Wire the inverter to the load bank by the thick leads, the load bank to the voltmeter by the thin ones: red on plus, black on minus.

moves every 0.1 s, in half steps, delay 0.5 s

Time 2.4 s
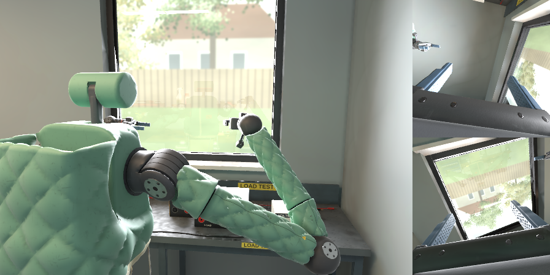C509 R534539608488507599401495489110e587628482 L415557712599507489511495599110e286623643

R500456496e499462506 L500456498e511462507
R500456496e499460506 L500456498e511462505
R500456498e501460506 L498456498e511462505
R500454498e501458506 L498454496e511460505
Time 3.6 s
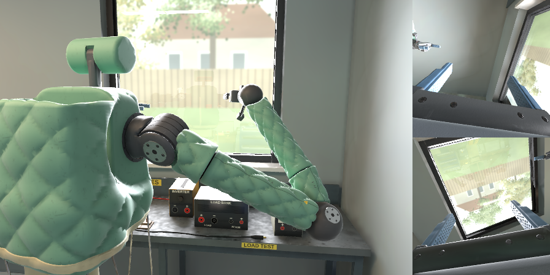C509 R534512608488507599401495489110e587600482 L415529712599507489511495599110e286595643

R498488498e499492508 Le511492507
R500494498 L500494498
hold
hold
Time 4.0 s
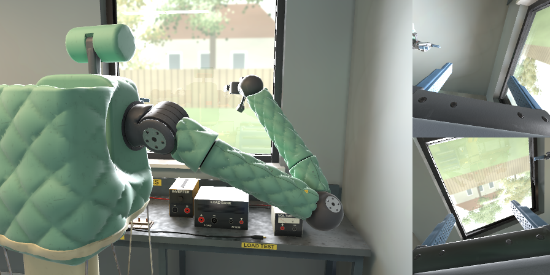C509 R534505608488507599401495489110e586593481 L415523712599507489511495599110e286587642

hold
R489506509493498495460 L513504490499500506460
R479520527485496490460 L530518482498498516460
R473540546476492483460 L547536474495498529460
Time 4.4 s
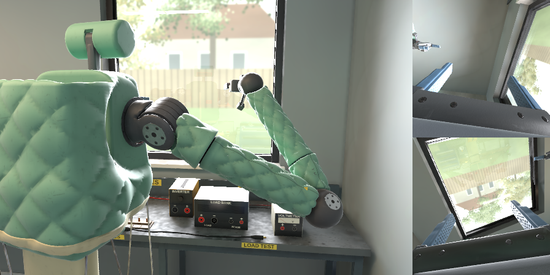C509 R534504608488507599401495489110e586592481 L415522712599507489511495599110e286586642

R469558558467490476460e516470583 L560552466493498537460
R466576565460488471460e508484610 L568568459493496545460
R464590567456486467471e505476608 L567584455494496551464
R467600558453486465500 L558592447494496553500
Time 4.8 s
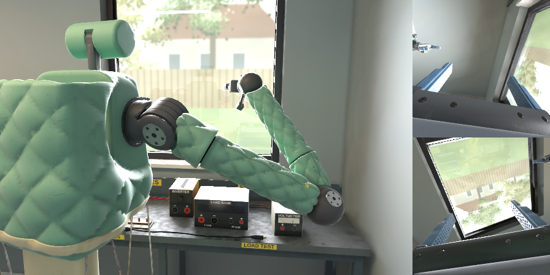C509 R532506611487513598401498487104e588587483 L418524710599513490511497599109e285584643

R470606548453486465500 L545594442496498553500
R473612540455486465500e498474579 L535594441498498553500
R478614535459486465500 L527596442500498550500
R487616528461488464500 L517600443502498548500
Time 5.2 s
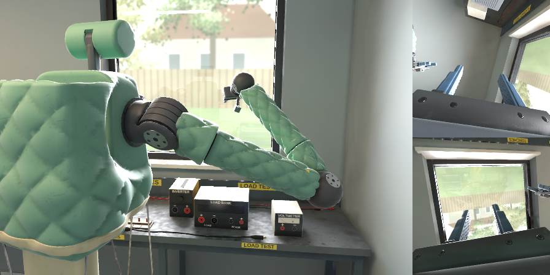C509 R525523626485544589404514477035e591580501 L433539702589544490508505600070e288574650

R493618521464488466500 L508600447504498546500
R500620516464486466500 L501604445504498546500
R507618509466488468500 L492602451505498544500
R510618503470488469500 L484604452507500541500
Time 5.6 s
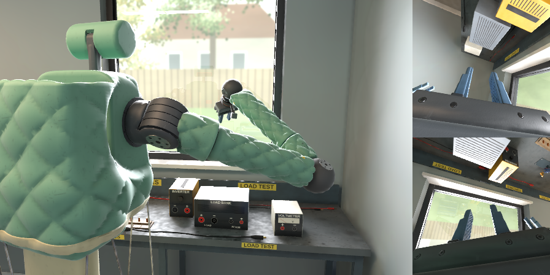C509 R520549637493574567413528460035e591575517 L442562690566575491503509600034e295568656

R516620498472486469500 L476606451507500541500
R521616491474484471500 L468606454509500537500
R526614485474484473500 L464604456508502535500
R532612480477484477500 L459602459508504533500
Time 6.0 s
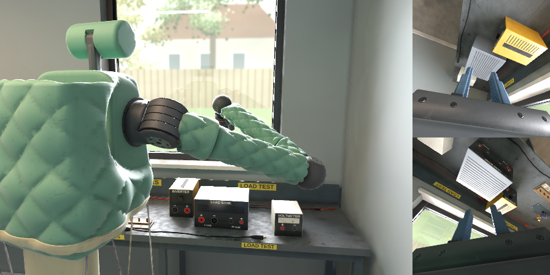C509 R520576641508589545426536443035e588577527 L442585680537593495499506600034e302569659

R535612475479484478500 L453604461508504531500
R541610471479482480500 L449602466507504527500
R546608468480482482500 L445600466509504525500
R551606470482482484500 L440598467509504525500
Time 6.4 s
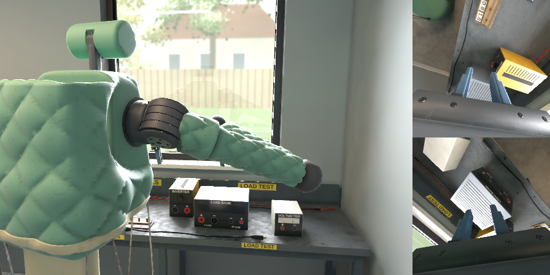C509 R525603640525593527442537427035e586580528 L436610670509600501499499600034e306573659

R555604469482482484500 L438594469509504525500
R559600473482480486500 L434590472509506525500
R564598480484480488500 L430588472509506523500
R564592492485482490500 L430582470507506523500
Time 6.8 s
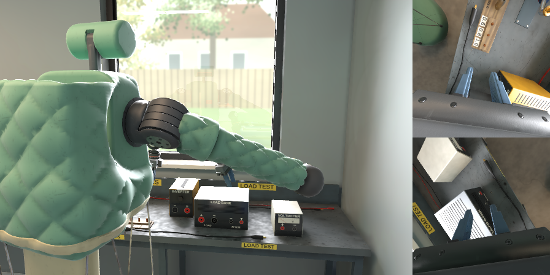C509 R534628634536592516458532415035e587583522 L425633662487599507503493600034e305579656

R563586502487482492500 L430574472507506523500
R549564508491486495500 L443554479506506517500
R533540508494490497500 L462534487503504512500
R515516506 L479516491
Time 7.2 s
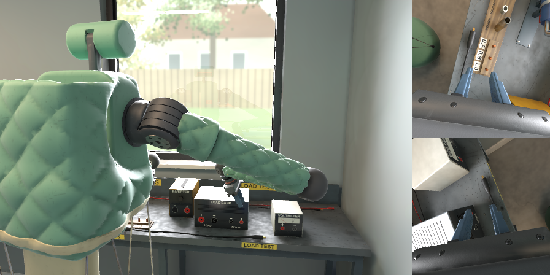C509 R547651629543590510474523406035e588584516 L411653656470594515508487599034e302585652

R502502502 L492504497500500502500
L498498498
R498496498500500498500
hold
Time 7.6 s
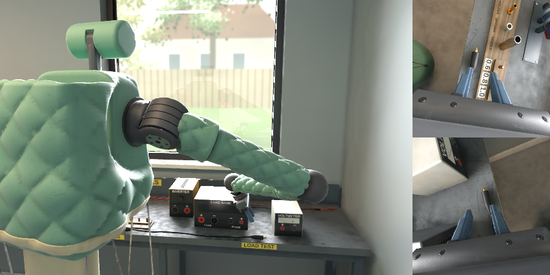C509 R559667630546588507485516402035e587586516 L399666652458588520514484598034e299588649

R498496500500500500500
hold
L498496498
L498496496
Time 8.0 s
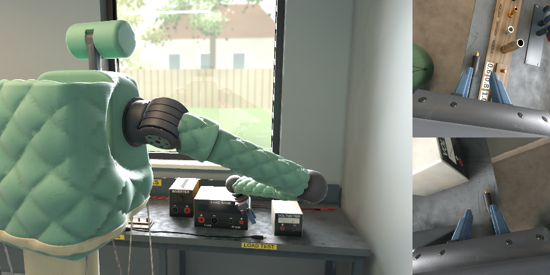C509 R559667630547588507486516402035e587586516 L398667652457588520515485598034e299588649

L498496496
hold
hold
R502506498498500500500 L496506499
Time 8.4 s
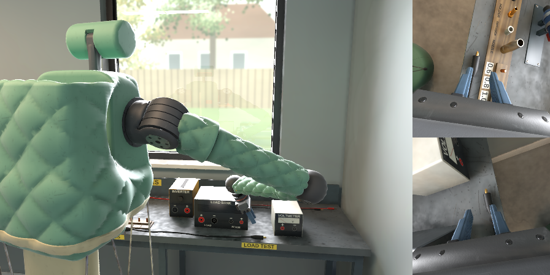C509 R559667631547588507486516402035e587586516 L398667652457588520515485598034e299588649

R503516496496500500500 L492516499496500500500
R507528495492500501500 L488530499492500501500
R511540493488498501500 L486540500488498501500
R513550492486498502500 L484550500486498502500
R513552492486500502500 L482554500486498502500
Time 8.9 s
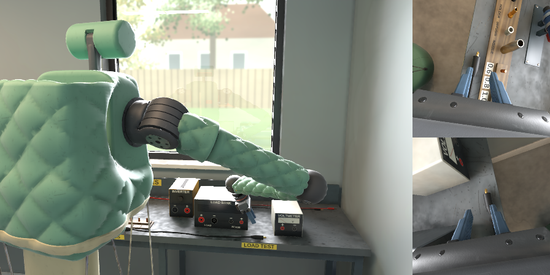C509 R559667631547588507486516402035e586586516 L398667651457588520514485598034e299588649

R509546495488500501500 L484550498490500501500
R507540493492500501500 L490540497492500501500
R503530494496500500500 L494530499
R500520496 L498520498
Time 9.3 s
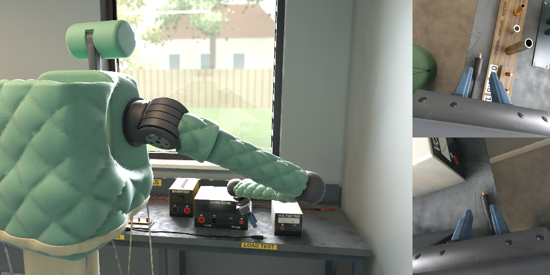C509 R562676629546589501486508401035e585589519 L395675652456589514514492599034e299591647

R498512500 L498512498
R500506500 L500506498
hold
hold
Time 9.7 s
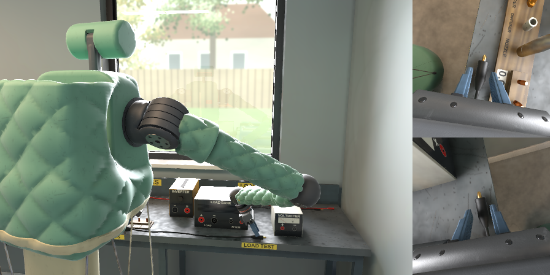C509 R564686628545589494486500401035e582592521 L393686652454589506513500599034e299593646

R498496498500500500465 L498496500500500500466
hold
L500498498
hold
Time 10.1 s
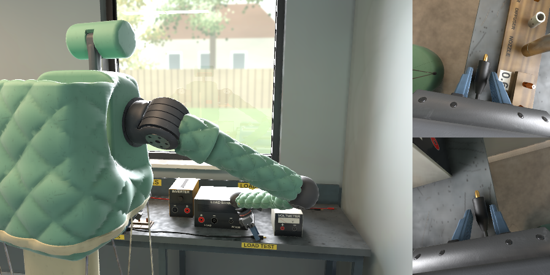C509 R564689628545589494486500401035e582593522 L393689652455589507513500599034e300594646

hold
hold
hold
hold
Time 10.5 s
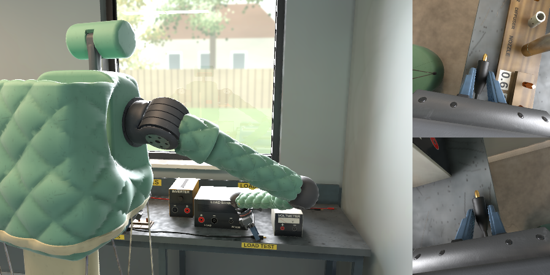C509 R564689628545589494486500401021e582593522 L393688652454589506513500599021e299594646

R498494498
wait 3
R498486498 L500490496500500498500
R496476499500498500500 L501480494500502498500
R490466499500490500500 L505468495500508498500
R480460500500482500500 L512458497500518500500
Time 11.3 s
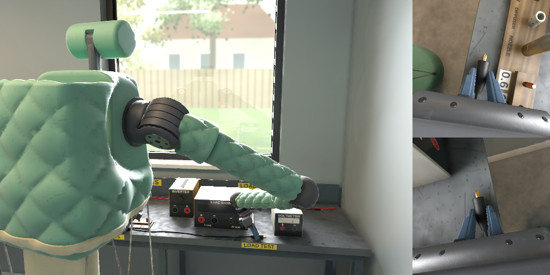C509 R564689628545589494486500401021e582593522 L393688652454589507513500599021e300594646

R472454503500472500500 L520452500500528498500
R466452504500464500500 L527452507498536498500
R461456507500456500500 L534456514498544500500
R457464507500452500500 L541460519500548500500
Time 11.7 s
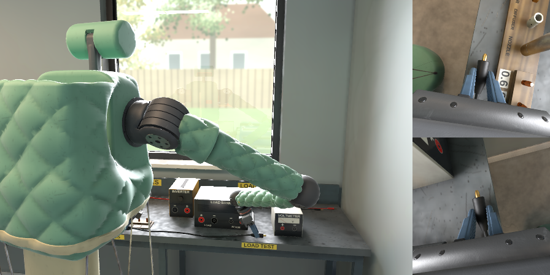C509 R563685628545589495490500401021e583591521 L394685651456589508516500599021e299593646

R455466510500450500500 L545464525500550500500
R455470508500452500500 L548470528500550500500
R451476508500450502500 L551474534500550502500
R451482508500450502500 L551478536500548502500
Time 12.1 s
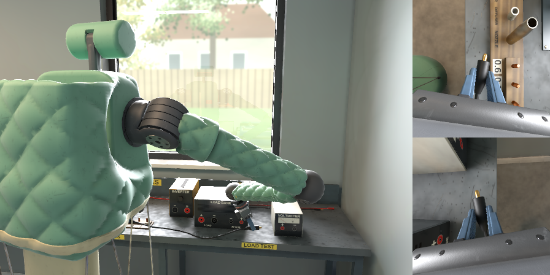C509 R556675630545589507516500401021e586586519 L399675653459590518542501591021e301588650

R453486508500452500500 L551482536500548500500e536468528
R450490506500452500500 L551488536502550500500e533470524
R448494506500450500500 L551494538502550500500
R452498506500452500500 L549500536500550500500
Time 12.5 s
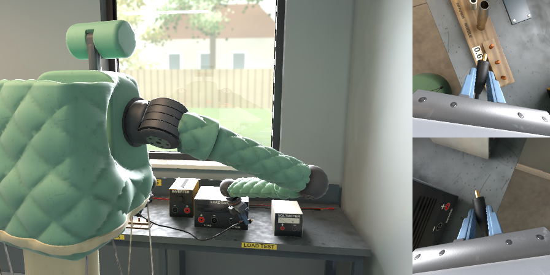C509 R546670632539589524552500415021e589581517 L410669659468589532573501569021e308582656

R452502506500452500500 L547504535500550498500
R452506504500452500500 L545508535500548496500
R454508504500458502500 L540512531500544496500
R462508503500466502500 L533512524500536496500
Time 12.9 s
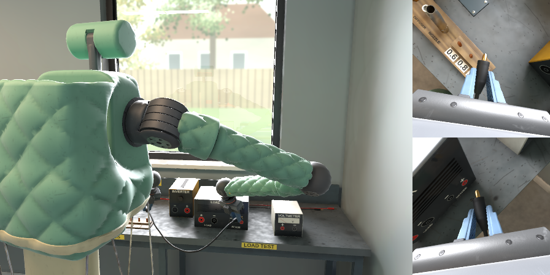C509 R536668634527589536580500440021e590578516 L422667668482589543593502537021e314576661

R474506501500474500500 L522510515500526498500
R484502500500484500500 L513504508500518498500
L504500503
R496498499500498500500
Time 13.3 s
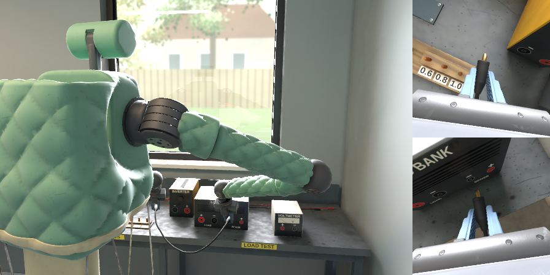C509 R527670635515589543595500468021e590577517 L431668675497589546600501505021e316573663

L498496498
hold
hold
R492500501 L504500501
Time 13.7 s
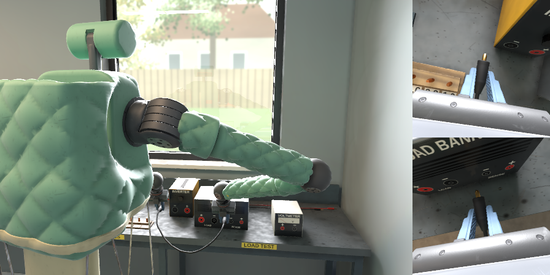C509 R522671636507589545599500484021e590576518 L436671678507589545599499487021e317571664

R487504506 L510504503
R477510513498498498500 L521510505
R468516518 L533516510500502500500
R461522525 L542522515500502502500
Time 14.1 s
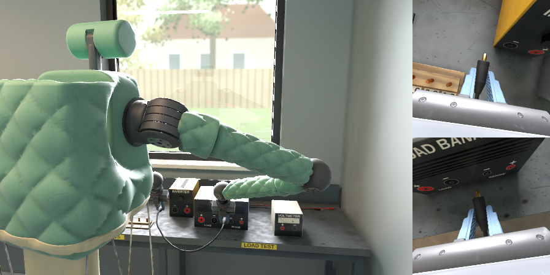C509 R522671636507589545599500484021e590576518 L436671678507589545599499487021e317571664

R455526528 L548524516
R459520527 L542520515
R467516524 L536516514
R478508519500498500500 L522508513
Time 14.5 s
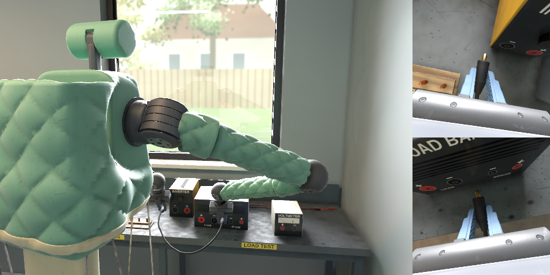C509 R518674639507589544599500485021e588579523 L441674680507589545599499486021e322573664

R486504516 L512502513
R496500515 L504498514500502500500
R498496512 L502498514
R499496512 L499498512
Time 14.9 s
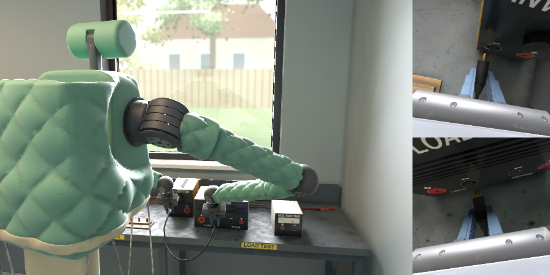C509 R510680645507590544599500485021e583585531 L451679684506589545599500486021e333577665

R501498510 L499498510
R501496508 L499496508
hold
R499498506 L500498504
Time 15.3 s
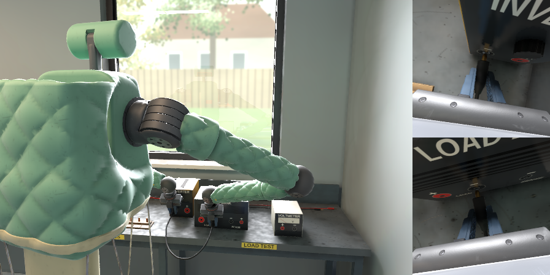C509 R508681649507590544599500486021e581586534 L453680687506589545599500485021e334577666

hold
L498496502
hold
hold
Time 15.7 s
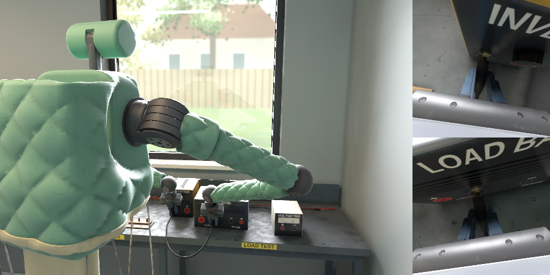C509 R509681650507590544599500486021e581586536 L453680688506589545599500485021e335577666

R499496504 L499496506
R499496512502500500500 L500498514504500500500
R500496516 L500498518
R500496520504500500500 L501496522
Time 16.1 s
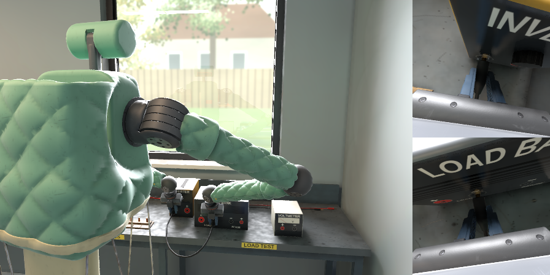C509 R509681651507590544599499486021e581586536 L453680689506589545599500485021e335576666

R503496524 L501496524504500498500
R503494524 L501496522
R502494520 L501496524
L501496524506500499500
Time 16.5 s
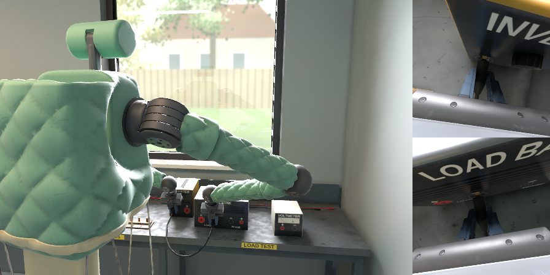C509 R509681652507590544599499485021e580586537 L453680690506589545599501485021e335577666

R502494520
hold
L501496522
R501494510 L500496514504500498500
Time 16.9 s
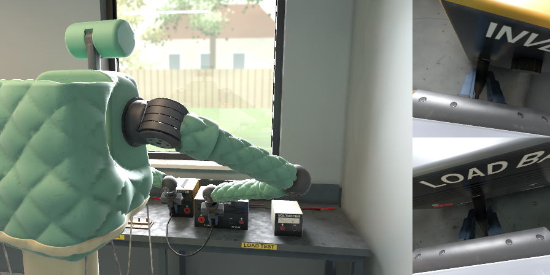C509 R509681653507589544599500485021e580587538 L453680690506589545599500486021e336577666

R498496500500500500500 L498496502500500498500
R497496494 L498496496
R497496492 L497496492
R497496492
hold
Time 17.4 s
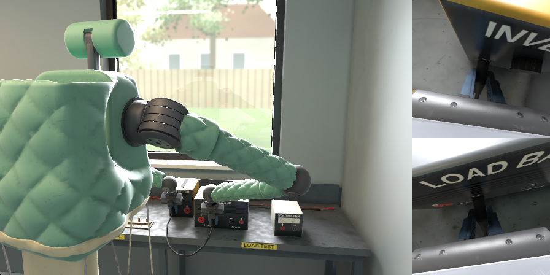C509 R509681653507589544599500485021e580587538 L453680690506589545599501486021e336577666

hold
R497496494500498500514 L497498494500500500514
R497496494 L498498496
R498498496 L498498498
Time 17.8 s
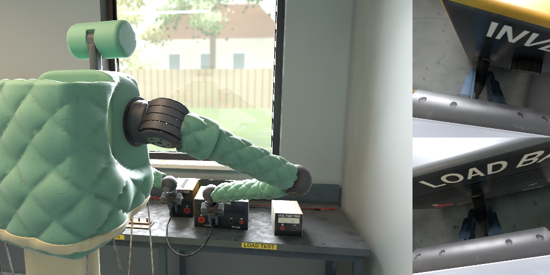C509 R509681653507589544599500485021e580586537 L453680690506589545599500486021e335577666

R498498502 L498496500
R498492498 L500490496
R499482490 L497484490
R498466480500502500500 L492472483
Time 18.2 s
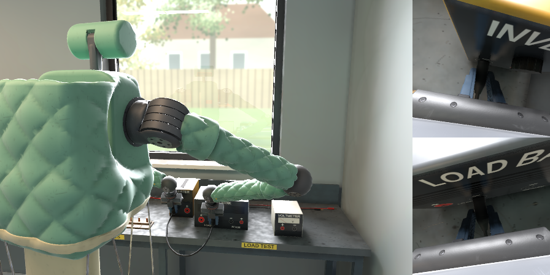C509 R509681652506589545599500486035e581586536 L453680690507589546599500486031e335577666

R493450475498504500500 L485460476500496500512
R493434475498510502500 L467452478500488500500
R493418479499518504500 L448452484500480498500
R493408493497526506500 L432456500501470496500
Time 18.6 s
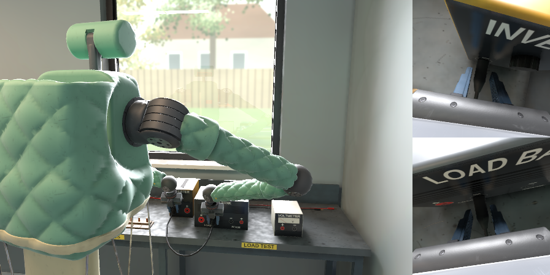C509 R509680652506589544599500486035e581586536 L454679690507589545599500486035e335576666

R491402511497534506500 L418460520501460496500
R494408531497540506500 L420464540501454496500e459484495
R496418547497544506500 L433464559503452496500
R500428566499546506500e471492576 L453462576503452496500
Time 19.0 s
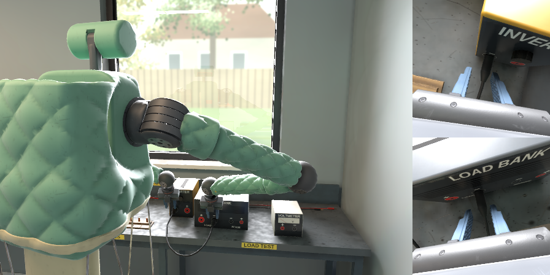C509 R508665646508590543598502478035e585581532 L447669685503589546600499494047e327572666

R499442575500544504500 L472464586501456496500
R501454574500540502500 L490466584501460496500
R502466564500532502500 L501470572503468496500
R501476544502522500500 L504476552504478498500
